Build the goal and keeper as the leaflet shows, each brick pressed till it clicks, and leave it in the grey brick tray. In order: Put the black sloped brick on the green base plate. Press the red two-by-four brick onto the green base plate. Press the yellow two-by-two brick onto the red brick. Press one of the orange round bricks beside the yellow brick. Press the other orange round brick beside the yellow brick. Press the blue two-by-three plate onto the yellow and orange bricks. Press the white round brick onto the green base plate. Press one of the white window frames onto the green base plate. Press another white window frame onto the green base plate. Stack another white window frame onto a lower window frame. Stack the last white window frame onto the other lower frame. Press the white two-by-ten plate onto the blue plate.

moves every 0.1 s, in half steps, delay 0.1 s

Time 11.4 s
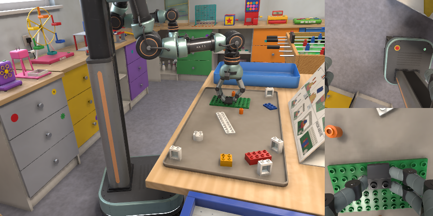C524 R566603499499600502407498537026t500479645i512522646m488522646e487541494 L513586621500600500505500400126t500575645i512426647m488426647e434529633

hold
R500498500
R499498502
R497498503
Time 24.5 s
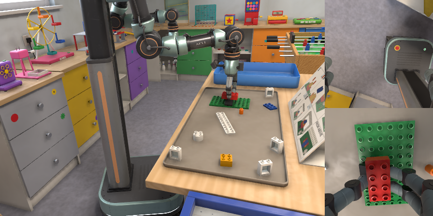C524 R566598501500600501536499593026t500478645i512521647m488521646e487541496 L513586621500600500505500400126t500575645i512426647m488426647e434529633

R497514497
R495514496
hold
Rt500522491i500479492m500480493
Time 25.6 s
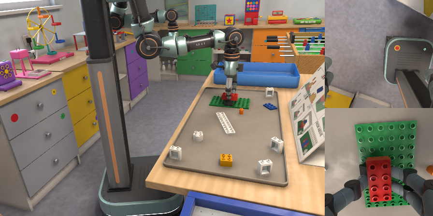C524 R566599500500600501536499593030t500477645i512524647m488524647e486541496 L513586621500600500505500400126t500575645i512426647m488426647e434529633

R498488499t500492500i500508499m500507499
R498482499m500506500
R498478499i500504500
R498474499
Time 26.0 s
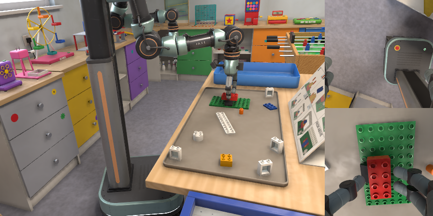C524 R566596500500600501536499593043t500470645i512531646m488530646e486541496 L513586621500600500505500400126t500575645i512426647m488426647e434529633

R497472497t500499501
R491470474
R485472443
R476484409500498500500
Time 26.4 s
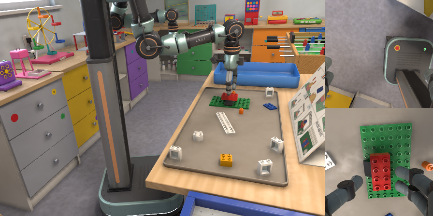C524 R565591497500600501536499593046t500468646i512531647m488531647e485542490 L513586621500600500505500400126t500575645i512426647m488426647e434529633

R472498388500494500500
R468506377500494500500
R468506377500494500500
R469506380500494500500
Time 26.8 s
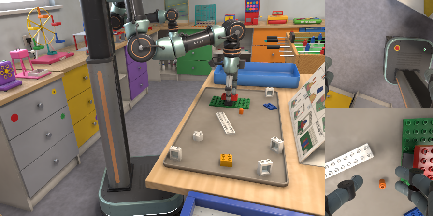C524 R559590473500600501533499594046t500468646i512531647m488531647e479537462 L513586621500600500505500400126t500575645i512426647m488426647e434529633

R467506379500492500500
R466506376500492500500
R469506380500492500500
R468506377498492499500
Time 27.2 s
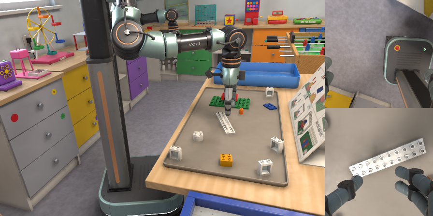C524 R553592448500600501528499596045t500468646i512531647m488531647e474522436 L513586621500600500505500400126t500575645i512426647m488426647e434529633

R469506380498492499500
R469504380500494500500
R470504383500494500500
R471504390
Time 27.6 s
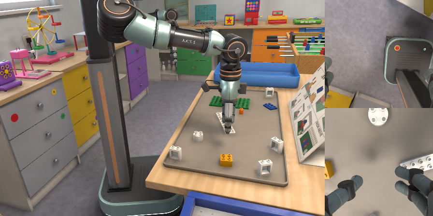C524 R546594422500600501523499597045t500468646i512531647m488531647e472505422 L513586621500600500505500400126t500575645i512426647m488426647e434529633

R474504404498496499500
R479502423
R484502445
R490500472
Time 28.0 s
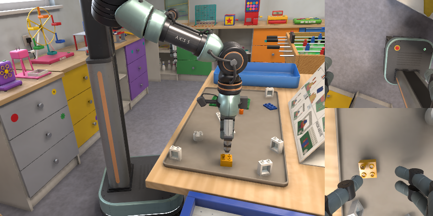C524 R542595403500600501520499598045t500468646i512531647m488531647e473499419 L513586621500600500505500400126t500575645i512426647m488426647e434529633

hold
hold
hold
hold
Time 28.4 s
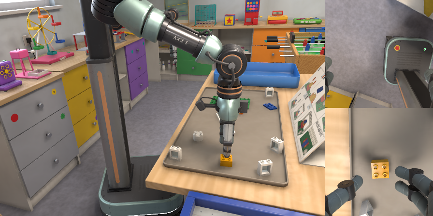C524 R541595400500600500520500598045t500468646i512531647m488531647e473499418 L513586621500600500505500400126t500575645i512426647m488426647e434529633

R498498504500498500500
R499498506
hold
hold
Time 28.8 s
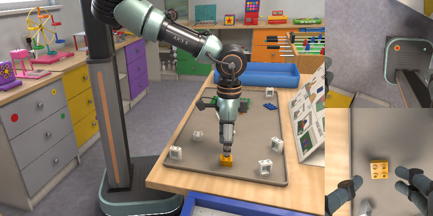C524 R541595401500600500519500598045t500468646i512531647m488531647e473499419 L513586621500600500505500400126t500575645i512426647m488426647e434529633

hold
R500520500
R500542500
R501548503
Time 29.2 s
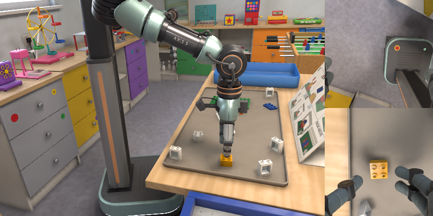C524 R541598401500600500519499598045t500468646i512531647m488531647e474504422 L513586621500600500505500400126t500575645i512426647m488426647e434529633

R499540502
R499520502
hold
R500498500
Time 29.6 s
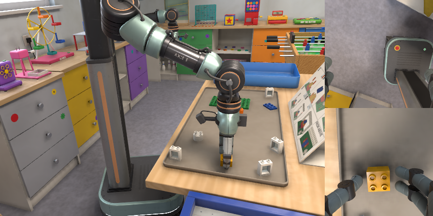C524 R541605401500600500519500598045t500468646i512531647m488531647e475510425 L513586621500600500505500400126t500575645i512426647m488426647e434529633

hold
hold
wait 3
R497496501
hold
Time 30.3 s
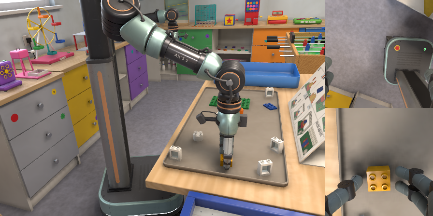C524 R541605401500600500519500598045t500468646i512531647m488531647e475510425 L513586621500600500505500400126t500575645i512426647m488426647e434529633

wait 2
Rt500505500i500494500m500495500
hold
Rt500506500i500494500m500495500
Rt500506500i500494500m500495500
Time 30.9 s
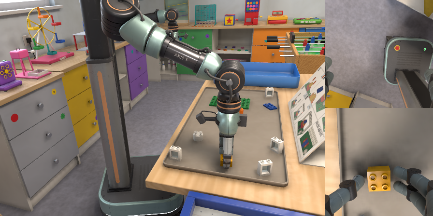C524 R541605401500600500519500598037t500473646i512526647m488527647e475509425 L513586621500600500505500400126t500575645i512426647m488426647e434529633

Rt500506500i500494500m500495500
Rt500506500i500494500m500495500
Rt500500499i500499500m500498500
R500498500t500510496i500492497m500493498
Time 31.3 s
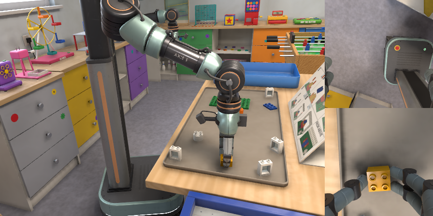C524 R541605401500600500519500598029t500477646i512522648m488523647e475509425 L513586621500600500505500400126t500575645i512426647m488426647e434529633

Rt500519492i500485494m500487495
Rt500526489i500480492m500481493
R502490512
R506474531
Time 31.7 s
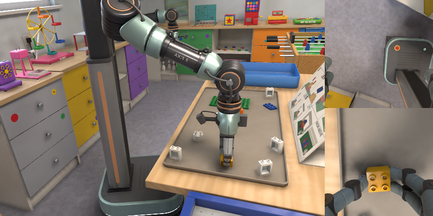C524 R541605401500600500519500598026t500479645i512521647m488522646e475509425 L513586621500600500505500400126t500575645i512426647m488426647e434529633

R513466560499502502500t500524490
R519470591499504502500
R526476616500506500500
R530478628500506500500
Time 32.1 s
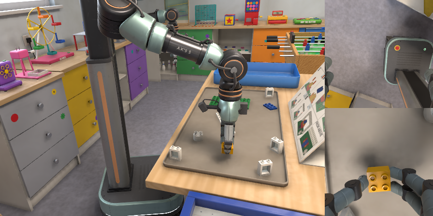C524 R545599415500600500521500598026t500479645i512521647m488522646e472510426 L513586621500600500505500400126t500575645i512426647m488426647e434529633

R531480629500506500500
R531480629500506500500
R533480630500508500500
R533480630500508500500
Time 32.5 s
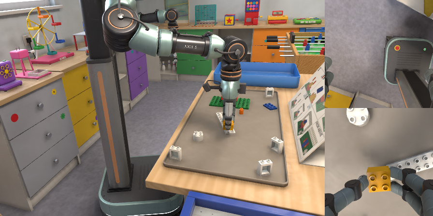C524 R552595442500600499526501597026t500479645i512521647m488522646e474525440 L513586621500600500505500400126t500575645i512426647m488426647e434529633

R531480629500506500500
R531480631500506500500
R531480629500508500500
R530480628502506501500
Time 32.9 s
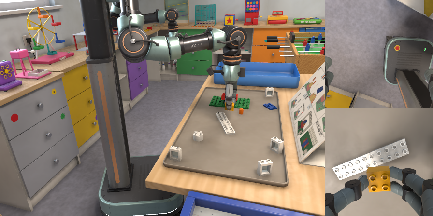C524 R559591469500600499531501595026t500479645i512521647m488522646e481539467 L513586621500600500505500400126t500575645i512426647m488426647e434529633

R529482624502506501500
R525488613500504500500
R520498589
R514510563501502498500
